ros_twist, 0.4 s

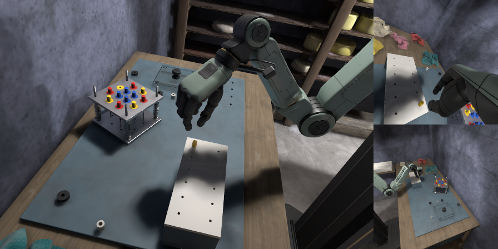R 560 165 1071, 5 5 -100, 72 69 8, 8, tips 20 37 149, 21 76 151, 8 52 90, -13 48 80. Base. Camera 547 664 1493, 5 -75 -66, -98 -17 12

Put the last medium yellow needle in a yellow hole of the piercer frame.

twist: {linear: {x: -0.015, y: 0.011, z: -0.014}, angular: {x: -0.01, y: -0.01, z: 0.04}}
gripper: {position: 0.009}
thumb: {thumb_x: 0.000, thumb_y: 0.000, thumb_z: 0.000}
index: {index_x: 0.000, index_y: 0.000, index_z: 0.000}
middle: {middle_x: 0.000, middle_y: 0.000, middle_z: 0.000}
ring: {ring_x: 0.000, ring_y: 0.000, ring_z: 0.000}
cmd_vel: {linear: {x: 0.000, y: 0.000}, angular: {z: 0.000}}
